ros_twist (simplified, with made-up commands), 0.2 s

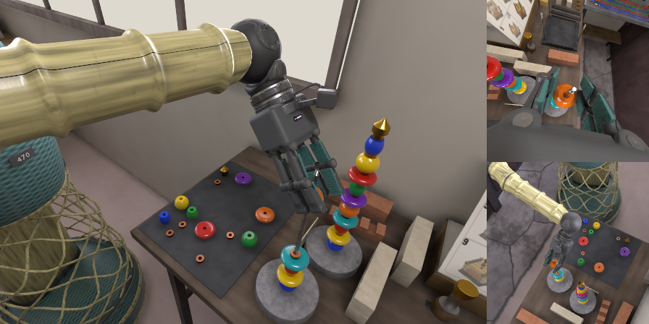R 913 -15 320, 59 -30 -75, -44 -90 1, 40. Camera 895 -329 605, -24 75 -61, 94 33 3

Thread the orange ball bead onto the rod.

twist: {linear: {x: -0.001, y: 0.001, z: -0.238}, angular: {x: 0.00, y: 0.00, z: 0.00}}
gripper: {position: 0.034}
